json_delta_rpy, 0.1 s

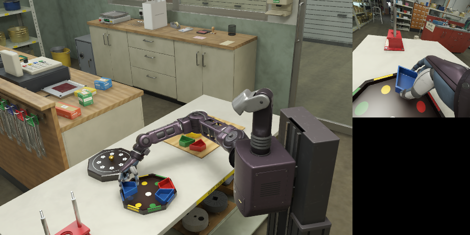R 501 -305 76, -4 49 -87, 99 14 3, 37, tips 12 6 105, 12 73 105, 5 38 52, -9 36 47, -18 35 43. Base. Camera 450 930 1013, -12 -88 -46, -99 16 -5

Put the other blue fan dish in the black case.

{"arm": {"position": {"x": -0.3, "y": 0.2, "z": -7.8}, "rotation": {"roll": 0.2, "pitch": 0.2, "yaw": 0.0}, "grip": 0.26}}
